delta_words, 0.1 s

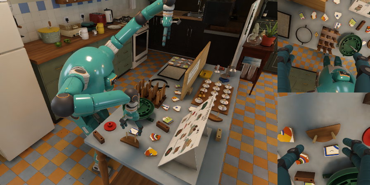R -32 710 672, 0 100 0, -82 0 57, 85, tips 0 -53 146, 12 49 147, -12 49 147. L 178 349 1116, 0 100 0, -27 0 -96, 126, tips 0 75 145, 12 -74 147, -12 -74 147. Base. Camera 803, 1 57 82, 100 -1 0

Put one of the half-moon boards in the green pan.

R right 0 close 8t500503500i500499500m500499500 L right 0
